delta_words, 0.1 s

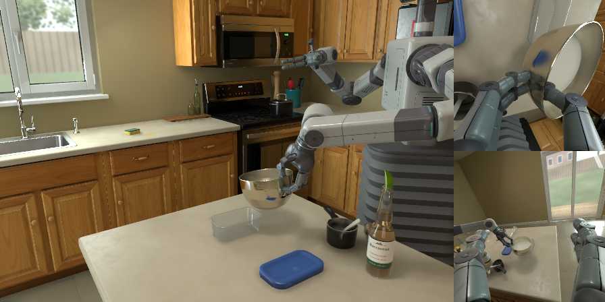R 292 37 1441, -67 8 -74, -72 17 67, 126, tips 0 -75 146, 12 74 147, -12 74 147. L 173 386 976, -26 90 34, -57 -43 71, 1, tips 0 12 143, 12 -6 146, -12 -7 146. Camera 553, 0 27 96, 100 2 0

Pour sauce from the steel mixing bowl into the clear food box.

R right 0 tipaway 0 L left 17 up 14 near 38 tipnear 3 cw 2 tipright 2 close 1t500478489i500526483m500526485
